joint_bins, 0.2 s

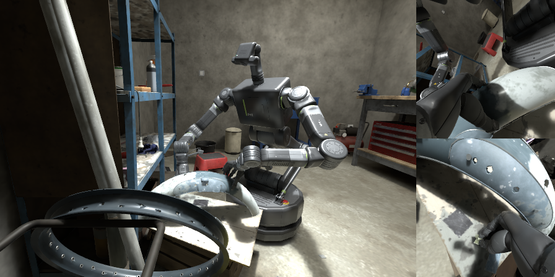R joints 56 33 -47 89 -131 74 168, 533 -182 378, -28 -25 -93, 59 71 -37, 0, tips 15 37 125, 23 49 125, 3 49 126, -12 47 122, -28 49 109. L joints 63 39 -60 101 -84 67 83, 449 53 463, 14 -34 -93, 68 72 -16, 90, tips 14 6 123, 19 -98 126, 4 -100 125, -13 -101 122, -28 -101 104. Torso joints 29. Camera 1162 566 869, -71 -67 -22, -69 72 2

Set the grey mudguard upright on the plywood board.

129 126 127 128 127 129 129 0 128 128 128 128 128 128 128 128 128 128 128 128 128 128 128 129 129 129 127 130 130 126 241 128 128 128 128 127 127 128 127 127 128 128 128 127 128 127 128
